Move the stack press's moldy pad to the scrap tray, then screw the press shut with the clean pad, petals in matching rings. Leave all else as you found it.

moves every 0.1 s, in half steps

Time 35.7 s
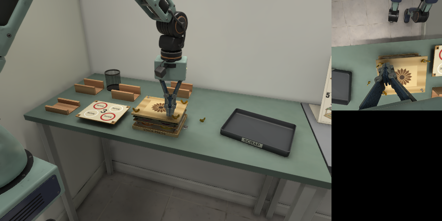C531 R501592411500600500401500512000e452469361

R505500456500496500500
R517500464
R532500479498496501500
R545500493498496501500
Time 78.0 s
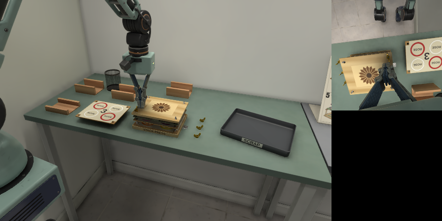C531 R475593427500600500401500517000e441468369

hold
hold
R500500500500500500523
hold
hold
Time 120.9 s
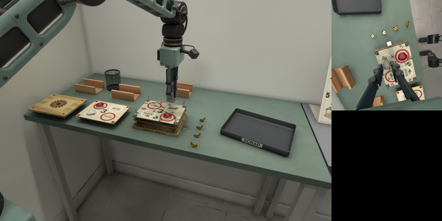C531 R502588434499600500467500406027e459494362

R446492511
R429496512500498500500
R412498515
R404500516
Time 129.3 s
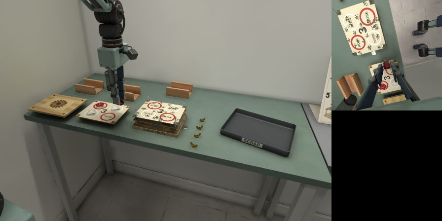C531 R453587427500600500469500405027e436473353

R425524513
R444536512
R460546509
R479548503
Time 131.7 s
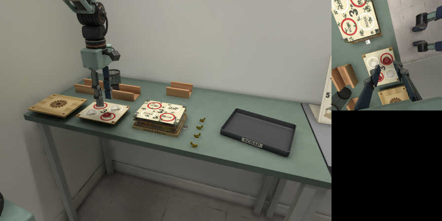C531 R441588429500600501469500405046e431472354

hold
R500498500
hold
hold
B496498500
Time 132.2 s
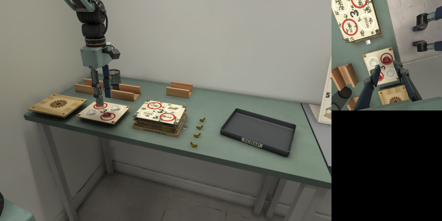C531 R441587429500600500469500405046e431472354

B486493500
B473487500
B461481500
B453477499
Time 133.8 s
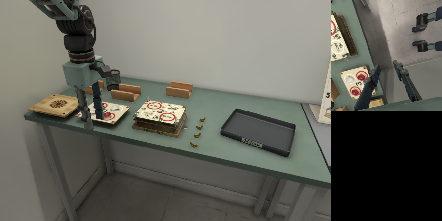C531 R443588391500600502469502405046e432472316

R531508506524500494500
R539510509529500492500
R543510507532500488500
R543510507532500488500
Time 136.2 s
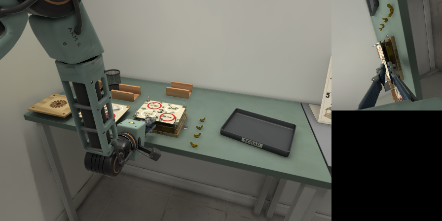C531 R485601404529527592491596474011e458495326

hold
hold
R502502504
R503502507
R503502512
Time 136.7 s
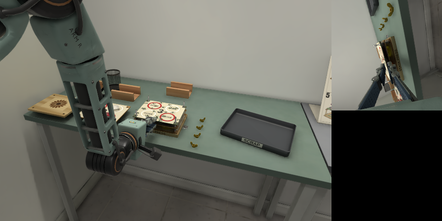C531 R486601405529527592491596474011e458495327

R502502514
R502502514
R503500512
R504496509507500497500
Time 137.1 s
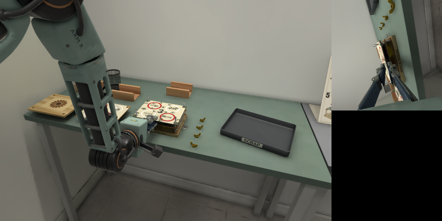C531 R487601408529527592491596475011e458496327

R504494509515500494500
R503498512523500492500
R505498515529500492500
R506496519529500492500
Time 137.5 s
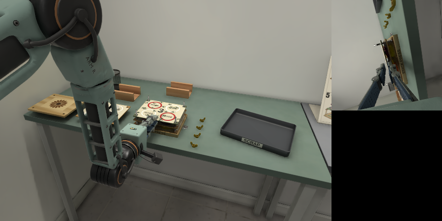C531 R487602408531510595497600491011e461506331

R508494523525500491489
hold
R507486521507500497500
hold
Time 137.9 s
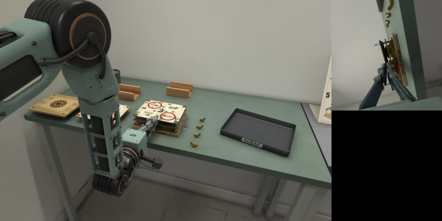C531 R487602409531502595499600498002e463513333

hold
hold
hold
R507480521
R507474521
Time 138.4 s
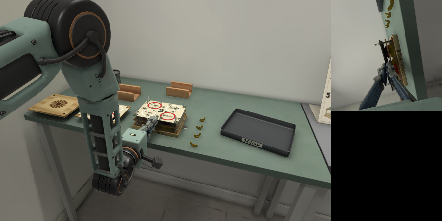C531 R487602409531503595499600497002e463513333

R507466521
R507460521
R505456522
R505456522
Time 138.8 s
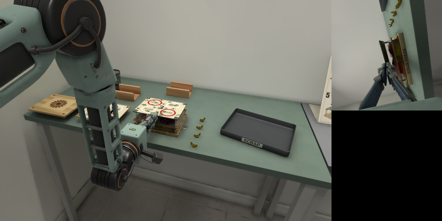C531 R487597409531503595499600497002e462509332

R505456522
R507460521
R505480517
R505488515
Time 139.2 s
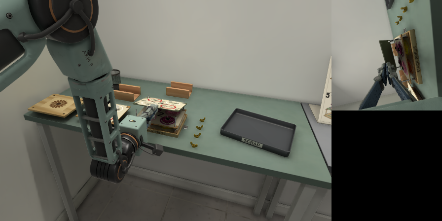C531 R487590410531500595500600500002e460504330

R504494514
hold
hold
R502504510
R503508507
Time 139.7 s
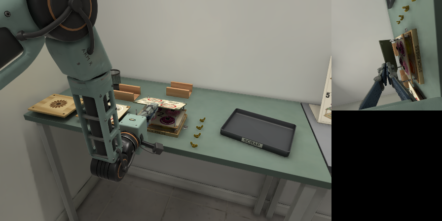C531 R487590410531500595500600500002e460503330

R502512505
R502516504
R501518502
R501518502
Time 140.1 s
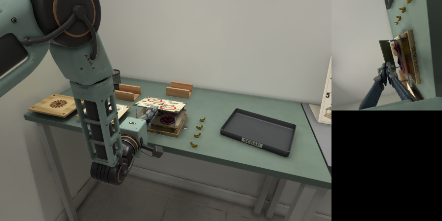C531 R487592409531500595500600500002e461506331

R502518504
R500516504
R500512504
R500512504
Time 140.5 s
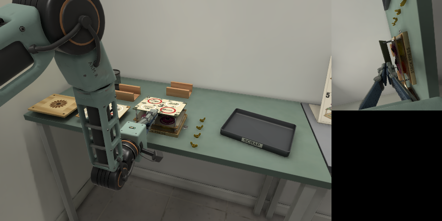C531 R487595409531500595500600500002e462508332

R502512504
R500512504
R500516504e506512499
R500522504
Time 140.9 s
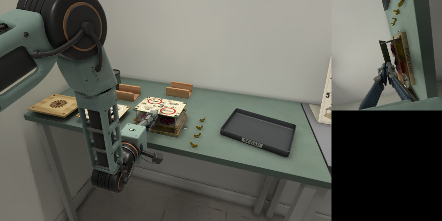C531 R487596409531498595500600502002e462511333

R500528504
R500534504
R500538504
R500540504
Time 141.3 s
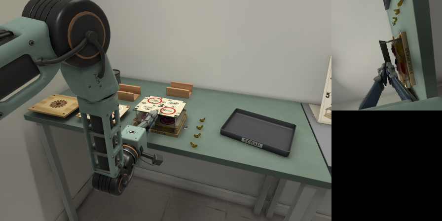C531 R487598409531497595501600503002e463513333

R502526505
hold
R502500505
hold
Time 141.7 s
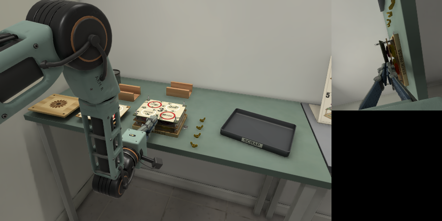C531 R487602409531500595500600500002e463514333

R502500505500500500510
R502498505500500500504
hold
hold
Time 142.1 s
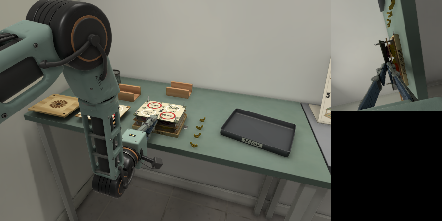C531 R487602409531500595500600500009e463514333

hold
hold
hold
hold
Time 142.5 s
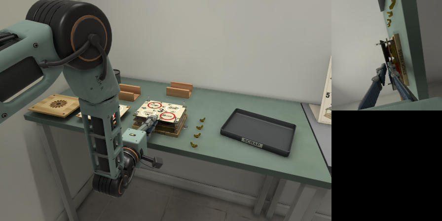C531 R487601409531500595500600500010e463514333

R499498498
R497498493500500500504
R499496494
R501496497
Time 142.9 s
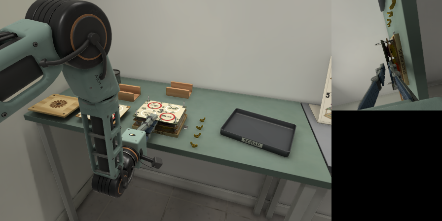C531 R487601409531500595500600500014e463513333

R500496500
hold
hold
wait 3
R502500504
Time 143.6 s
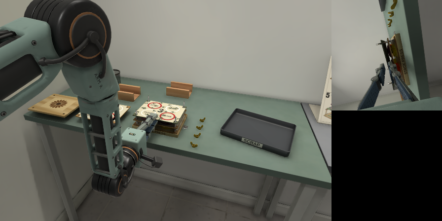C531 R487601409531500595500600500014e463513333

R503500507
R504500514
R505500515
R504500514
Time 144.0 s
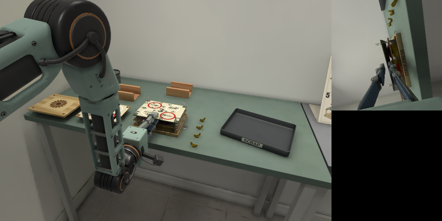C531 R488601411531500595500600500014e463513333

R503498512
hold
R501500502
hold
hold
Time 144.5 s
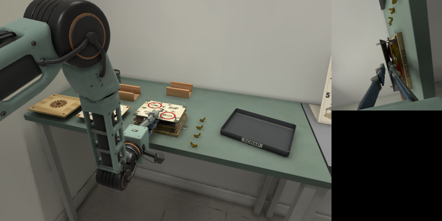C531 R488600413531500595500600500014e462513334

R500500500500500500486
hold
hold
hold
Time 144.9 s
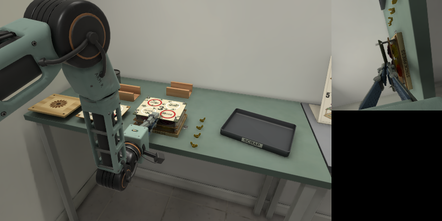C531 R488600413531500595500600500003e462513334

hold
hold
R500498500
R500494500
R500486500
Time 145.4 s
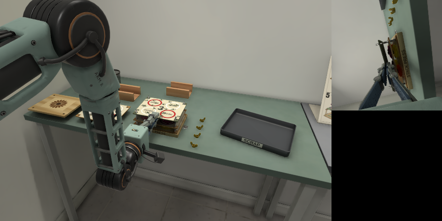C531 R488600413531500595500600500002e462513334

R500480500
R500476500
R500476500
R500474500
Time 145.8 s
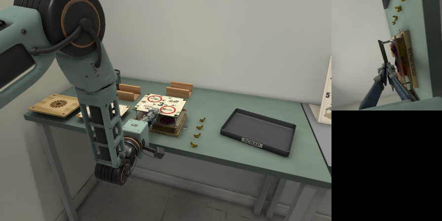C531 R488595413531500595500600500002e461508332

R499476498
R500478500
R500484500
R500490500
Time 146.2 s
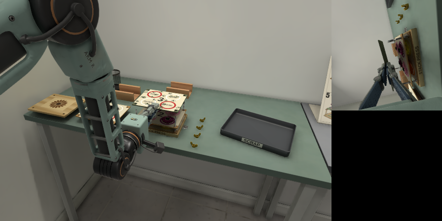C531 R488590412531500595500600500002e460504331

hold
hold
hold
R512500497
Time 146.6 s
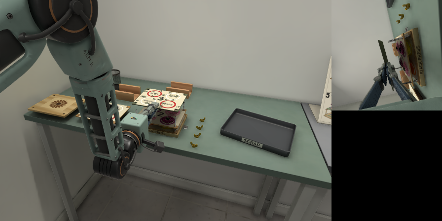C531 R488590412531500595500600500002e460504330

R525500493498502501500
R548500485
R570500480496502502500e531496476
R590502476495502502500
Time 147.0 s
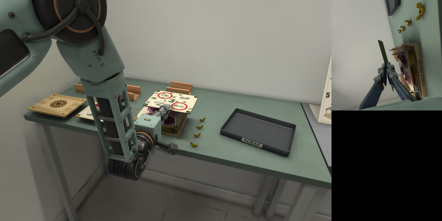C531 R501590409532502595499600498002e464503327

R599500472495504502500
R603500472495506502500
R604500474493506503500
R604502478491506504500
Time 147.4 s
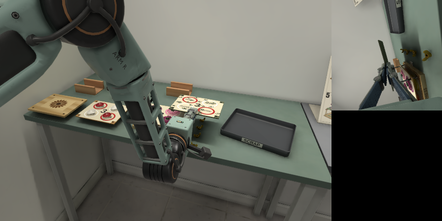C531 R520590404535507593497600494002e471503321

R604500483491508504500
R604502489490510507500
R607504494488512507500
R607504499485512506500
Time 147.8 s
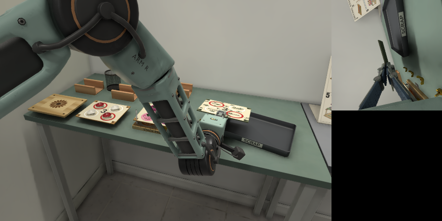C531 R546591402541517590491599486002e476505318

R607504505484514507500
R603504509482514508500e516514491
R596504510482514508500
R585502509485512506500
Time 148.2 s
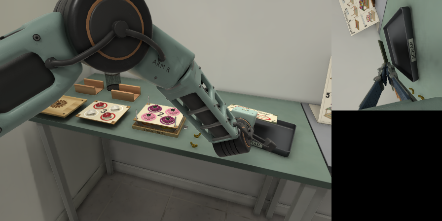C531 R569592404547531583483595474002e480509316

R565504509489510505500
R544502507493508503500
R526500504
R510500502498502501500
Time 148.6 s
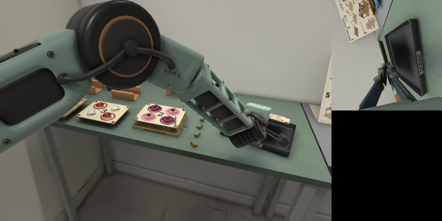C531 R577593404550536579480593470002e482513315

hold
hold
hold
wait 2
R500506500
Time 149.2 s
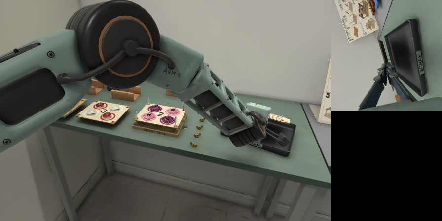C531 R577593405550536579480593470002e482513315

R500516500
R500528500
R500536500
R501534502
